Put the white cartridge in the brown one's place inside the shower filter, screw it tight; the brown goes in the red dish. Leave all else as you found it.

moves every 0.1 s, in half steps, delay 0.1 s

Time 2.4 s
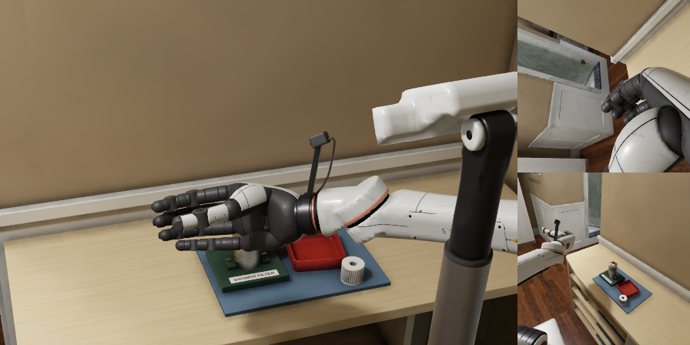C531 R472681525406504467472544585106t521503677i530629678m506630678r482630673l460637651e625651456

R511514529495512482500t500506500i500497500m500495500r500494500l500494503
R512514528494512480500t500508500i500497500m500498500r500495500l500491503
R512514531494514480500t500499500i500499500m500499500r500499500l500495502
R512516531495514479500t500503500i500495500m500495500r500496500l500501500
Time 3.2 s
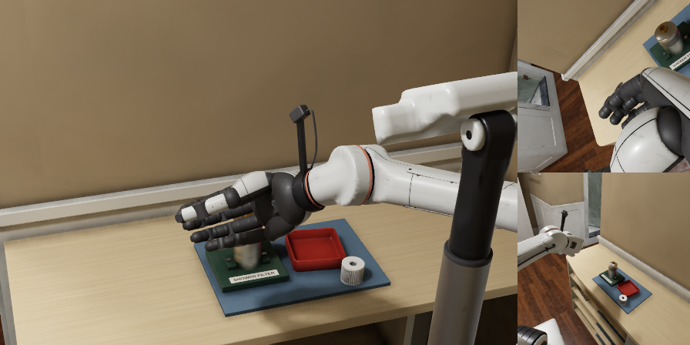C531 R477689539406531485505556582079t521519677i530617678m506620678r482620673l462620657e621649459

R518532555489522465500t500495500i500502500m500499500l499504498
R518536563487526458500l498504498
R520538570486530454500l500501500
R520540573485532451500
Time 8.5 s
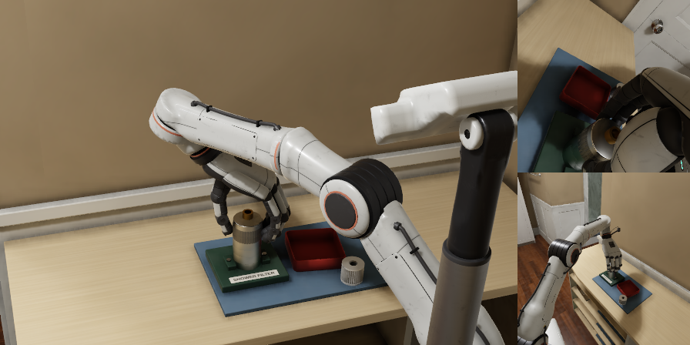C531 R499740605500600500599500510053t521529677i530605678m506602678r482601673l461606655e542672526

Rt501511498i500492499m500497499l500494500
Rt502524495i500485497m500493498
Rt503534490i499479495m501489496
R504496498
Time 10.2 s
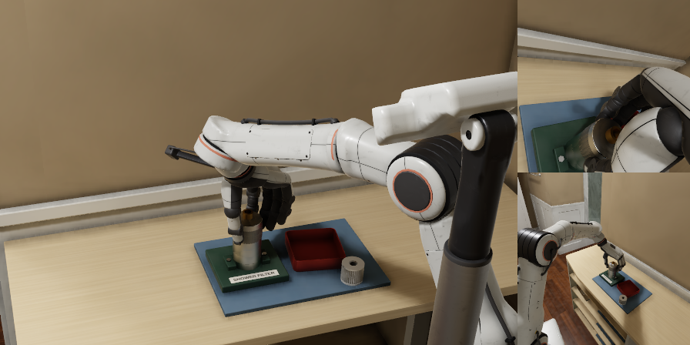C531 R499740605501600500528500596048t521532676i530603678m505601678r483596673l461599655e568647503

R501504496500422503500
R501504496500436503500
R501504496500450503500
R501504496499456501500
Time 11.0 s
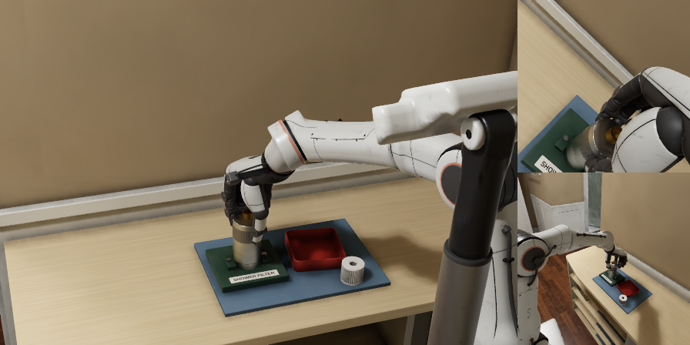C531 R499740605501600500445500584049t520532676i530602678m505602678r483596673l461599655e578644499

R501502496499458501500
R501502496499458501500
R500502497499456501500
R501500496497452500500t505534490i498479495
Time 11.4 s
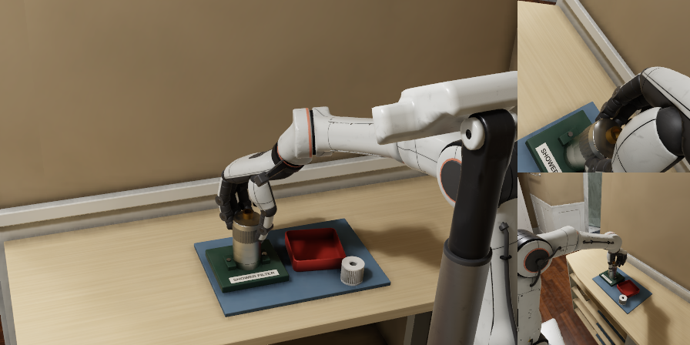C531 R499740605501600501422500563049t519532676i530602678m505602678r483596673l461599655e578645503

R500500497497448503500
R500500497497446503500
R501500496497440500500
R501498496497430500500
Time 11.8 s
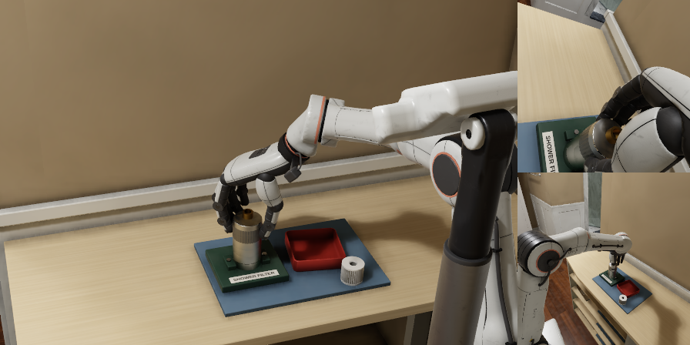C531 R500740605500600501404500528049t520532676i529602678m505601678r483596673l461599655e576648512

R501498496497422500500
R501498496497416500500
R501496496497416500500
R501496496496416499500
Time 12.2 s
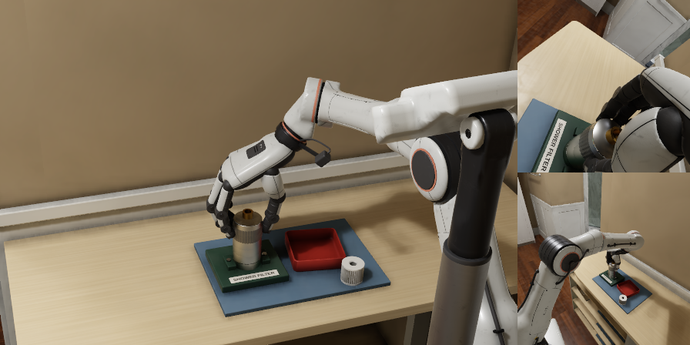C531 R500740605500600502405500469049t521532676i529602678m505601678r483596673l461599655e570658528

R501496496496422499500
R501496496496426499500
R501496496497440497500
R500496494497466497500
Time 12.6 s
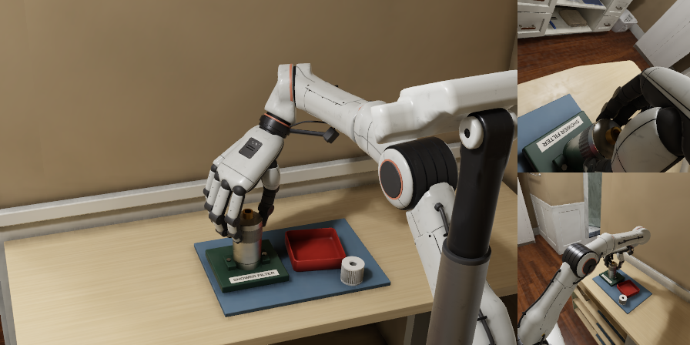C531 R500740605499600502437500422049t521532676i529602678m505601678r483596673l461599655e562673541

R500496494497490497500
hold
hold
R503496494499498499500t502523495i500487498m501493498
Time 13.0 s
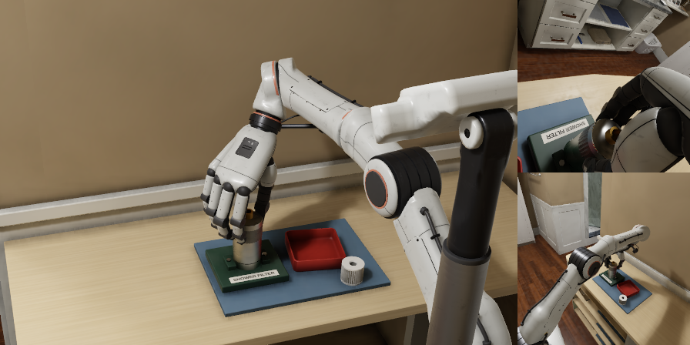C531 R500740605500600501445500417049t521531676i529602678m505600678r482596673l461599655e560675543

Rt500506499i500497499m500498499
R503496497500502500500t500499500i500501500m500501500r500501500l500501500
R503496500500512500500t500499500i500502500m500502500r500502500l500502500
R503496500500536500500t501499500i500502500m500502500r500503500l500503500
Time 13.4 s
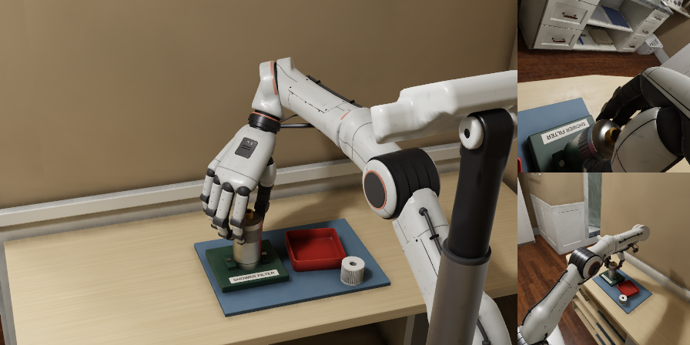C531 R500740605500600501444500417053t521528676i529603678m505601678r482596673l461599655e561675542

R503496500500560500500t501499500i500502500m500502500r500503500l500503500
R503496497500572500500t501494500i500506500m500506500r500509500l500509500
R503496497501578501500i500506500m501506500r500512500l500512500
R503496497503586503500t500496500i500503500m501505500r500509500
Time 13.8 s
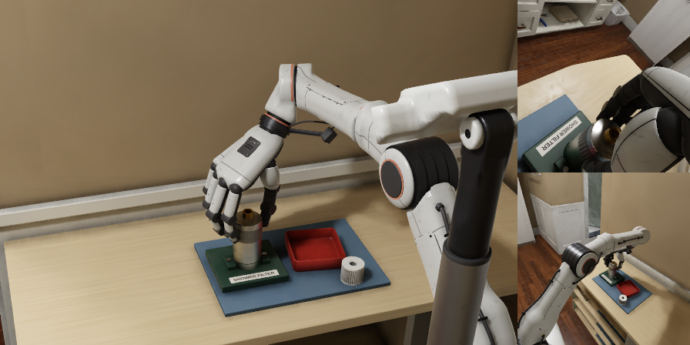C531 R500740605502600499414501448062t522525677i530608678m505607678r482604673l461607655e568662532

R503496497503588503500t500499500
R501496496503586503500
R500496497504580501500t500501500
R500496497504570501500
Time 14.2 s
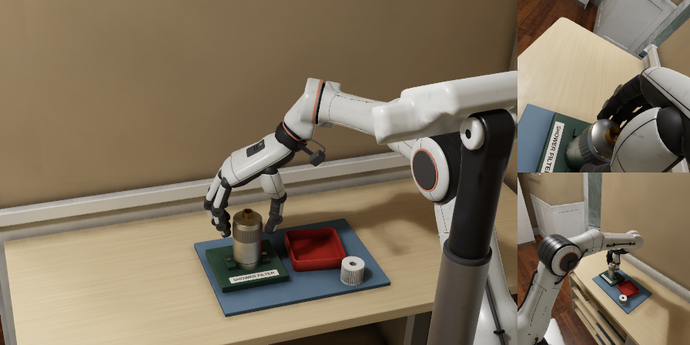C531 R499740605501600499402501517066t522523676i530610678m505610678r482610673l461614655e575650515

R501496499504560501500
R501498499504556501500
R501496499503554500500
R500496497503548500500
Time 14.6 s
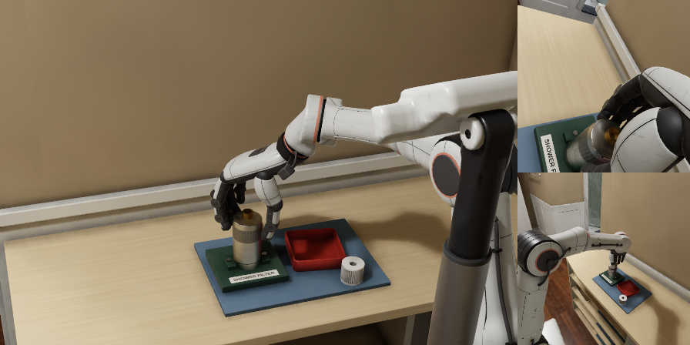C531 R499740605500600499416500554065t522523676i530610678m505610678r482610673l461614655e578646505

R501496499503542500500
R501498499501542499500
R501496499501542499500
R500498497504542498500
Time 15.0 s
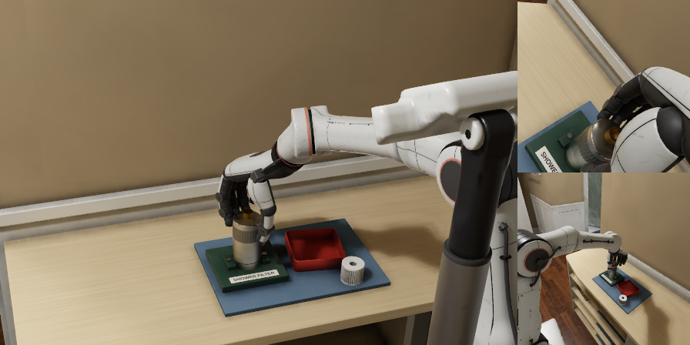C531 R499740605499600499441501581065t522523676i530610678m505610678r482610673l461614655e578644500

R500498500504542498500
R500496500501544499500
R500496500501544499500
R500498500501544499500
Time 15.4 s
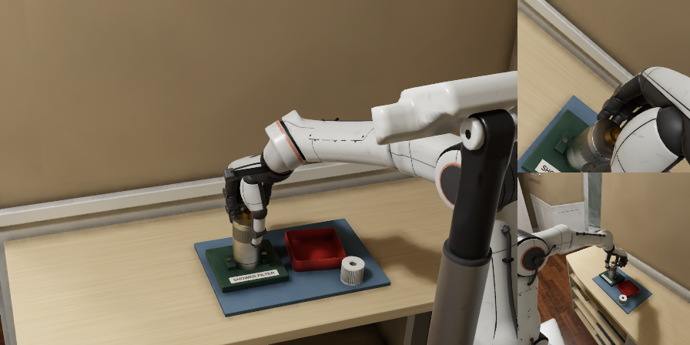C531 R499739605499600499466500594065t522523676i530610678m505610678r482610673l461614655e577644499

R500498500501554499500
R501498501500568497500
R501498501500580497500
R501498501501586496500
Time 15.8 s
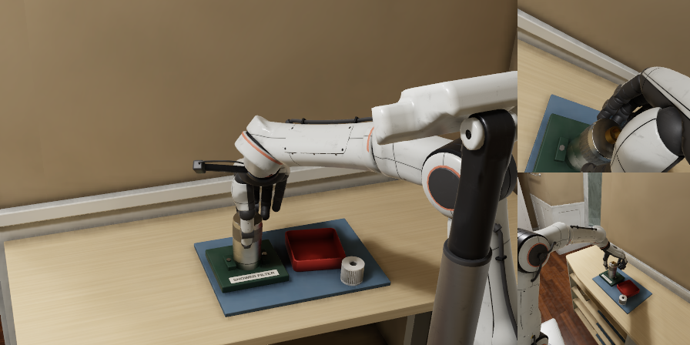C531 R499739605499600499511501599065t522523676i530610678m505610678r482610673l461614655e569647502

R501498501501590496500
R501498501500590497500
R503500500500588497500
R503500500500586497500
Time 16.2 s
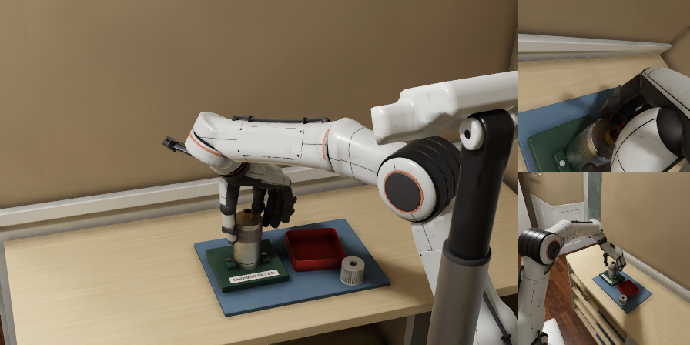C531 R499739605499600501571500571065t522523676i530610678m505610678r482610673l461614655e554656513

R501500499499576499500
R503500500499572499500
R506500500499564499500
R503502500497538500500
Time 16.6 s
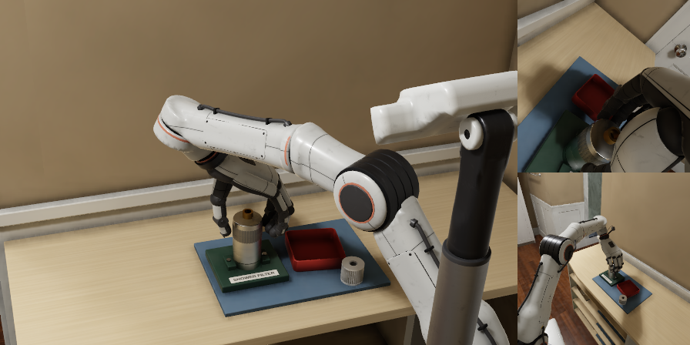C531 R499739605500600501599500516065t522523676i530610678m505610678r482610673l461614655e544670524

hold
hold
R503498497500500500500
hold
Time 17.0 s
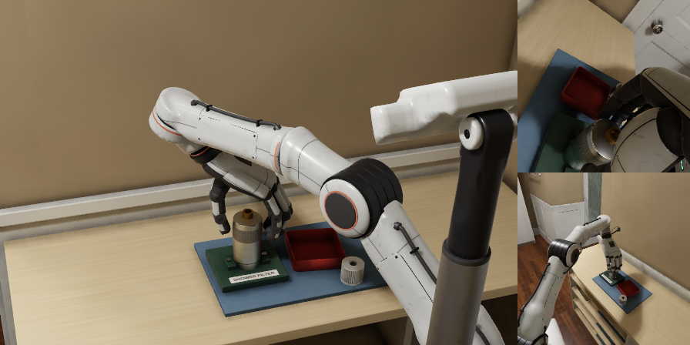C531 R499739605500600500600500510065t522523676i530610678m505610678r482610673l461614655e542672526

hold
R501498499500498500500t500503500i500497500m500496500r500496500l500497500
R501498499500496500500t500509500i500491500m500491500r500491500l500492500
R503498497500492500500t500504500i500498500m500499500r500494500l500494500
R503498497500488500500t501515498i500493499m500497499r500495500l500494500
R501498499500472500500t502526494i500487497m500495498
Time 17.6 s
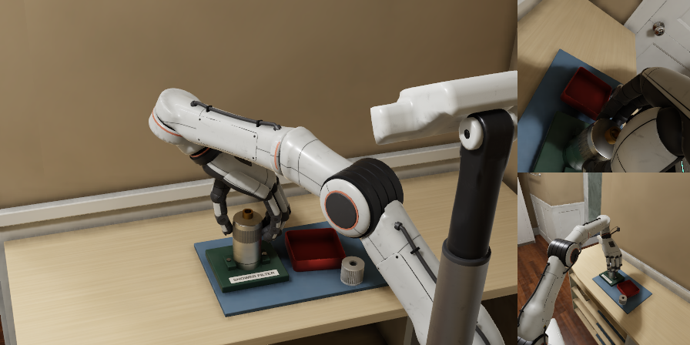C531 R499739605500600500599500514055t522529677i530605678m505605678r482603673l460607655e543671525

R501498499500452500500t502534490i500482496m500491497
R504496498501434501500t502532491
R504496498501422501500t502533491i499480496m501491498r500498500l501498500
R503496500501416501500
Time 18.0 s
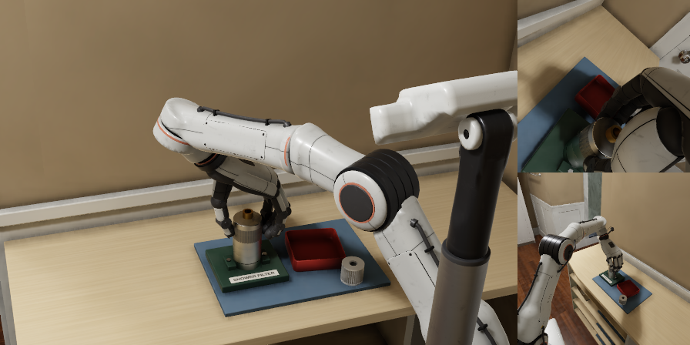C531 R499740605500600500586500552049t522533676i530604678m505603677r482601673l460604655e551659515

R503496500501412501500t502532491l500498500
R503496500501408501500t503530492i499482496
R503496500500406503500t503529492m500492498
R503496500500412503500t503527493i500484497m500493498
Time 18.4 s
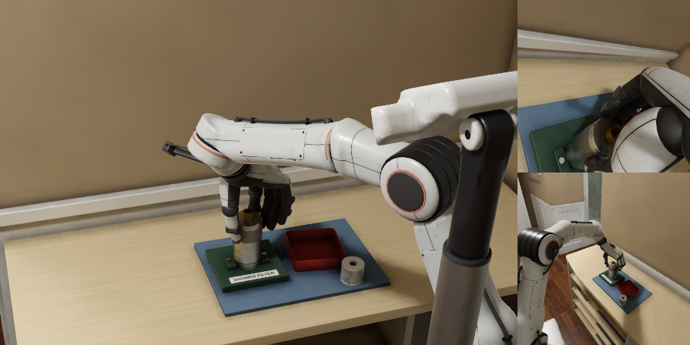C531 R499740605501600499527501596049t521533676i529604678m505602677r482599673l461602655e567648504

R503496500502422504500
R501498499502434504500t502526494
R501498499500440503500i499485497m501494499
R501496499500448503500
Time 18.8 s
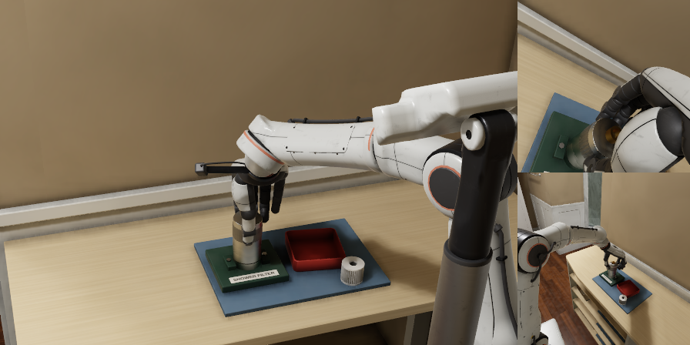C531 R499740605501600500479500598049t521533676i530604678m505603677r482599673l461602655e576645499

R503498500500456503500t503525494
R501498501500458503500
R500498500499458501500
R500498500499458501500
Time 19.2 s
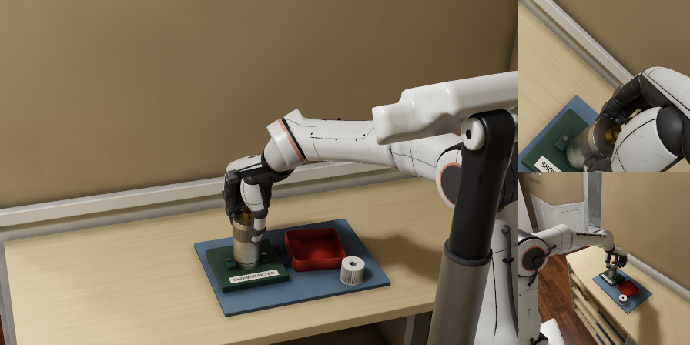C531 R499739605501600500447500585049t521532676i529603678m506602677r482599673l461602655e578644499

R500498500499458501500
R500498500497458503500
R500498500497456503500
R500498500499456501500t502524494i500486497
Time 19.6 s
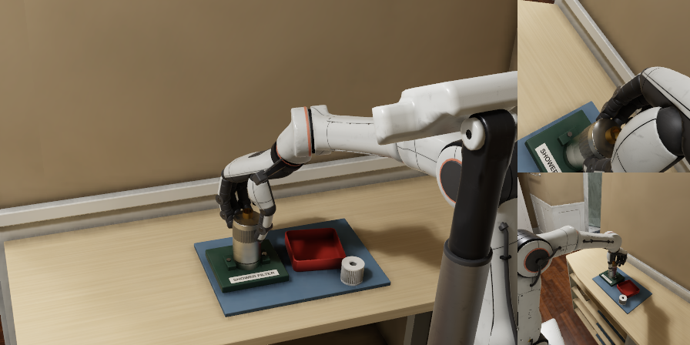C531 R500739605501600500420500560049t522532676i529603678m506602677r482599673l461602655e578645503

R500496500499452501500
R500496497499444501500
R501496499497440503500
R501496499496432502500
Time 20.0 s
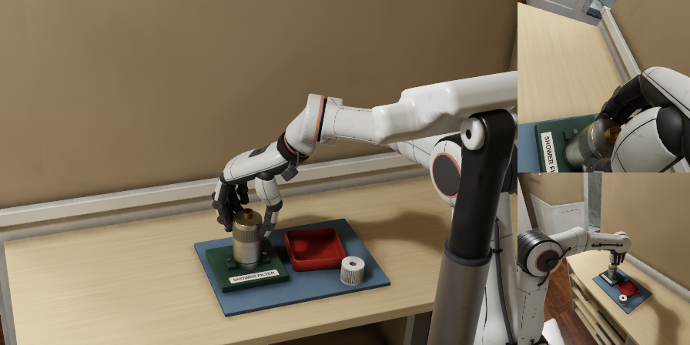C531 R500739605501600502404500529050t522532676i530603678m506602678r482599673l461602655e576648512

R501496499497424500500
R501496499497416500500
R501496499497414500500
R501496499496414499500
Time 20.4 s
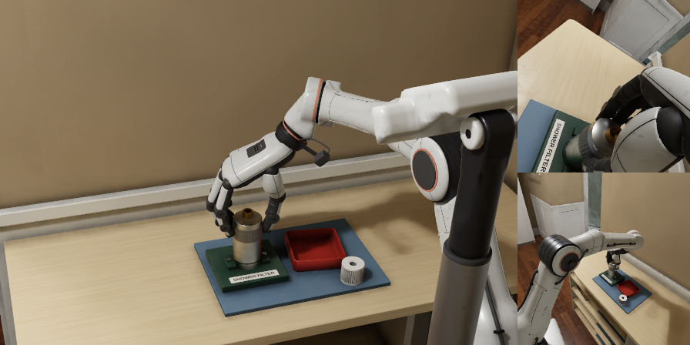C531 R500739605500600502404500472050t523532676i530603678m506602678r482599673l461602655e571658528

R501496499496420499500
R501498499496424499500
R501496499497436497500
R501496499496464496500t500525494
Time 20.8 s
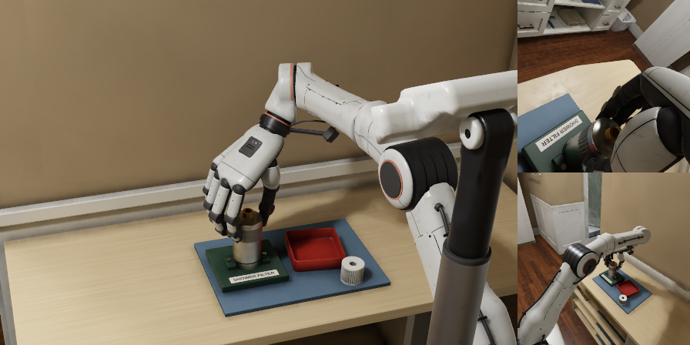C531 R500739605498600502437500423049t523532676i530604678m506602678r482599673l461602655e562673542

hold
R501498496497500497500
hold
hold
